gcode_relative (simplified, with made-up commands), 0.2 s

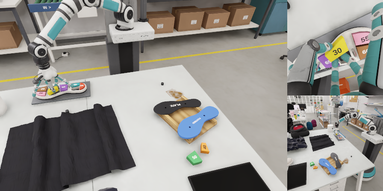R 478 -532 80, 0 0 -100, -99 -15 0, 30, tips 0 -24 147, 104 -34 137, 13 18 146, -13 18 147, -107 -35 134. Base. Camera 1434 -246 765, -72 22 -66, 27 96 2

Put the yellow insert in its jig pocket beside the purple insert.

G91 G1 X7.4 Y-1.1 Z-6.6 A0.0 B0.0 C0.0 S14.5
